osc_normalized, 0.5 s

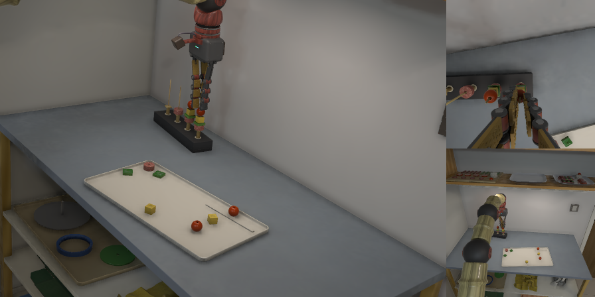R 814 230 131, 4 1 -100, 12 -99 0, 9. Base. Camera 134 -1196 691, 43 81 -40, 90 -42 12

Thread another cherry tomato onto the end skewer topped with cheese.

[-0.002, -0.003, 0.057, 0.000, 0.000, 0.000, 0.61, 0.000, 0.000, 0.000]
